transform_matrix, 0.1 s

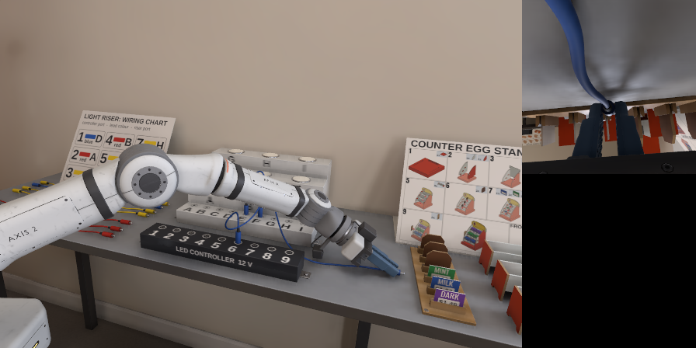R 910 233 19, 81 -25 -53, 31 95 2, 12. Base. Camera 584 -418 427, 4 96 -29, 100 -3 3
matrix: -0.502 0.306 0.809 0.910 0.177 0.952 -0.250 0.233 -0.846 0.018 -0.533 0.019; gripper: 0.012
base: 0.000 0.000 0.000

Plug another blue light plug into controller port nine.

matrix: -0.524 0.374 0.765 0.900 0.283 0.924 -0.257 0.232 -0.803 0.082 -0.590 0.038; gripper: 0.000
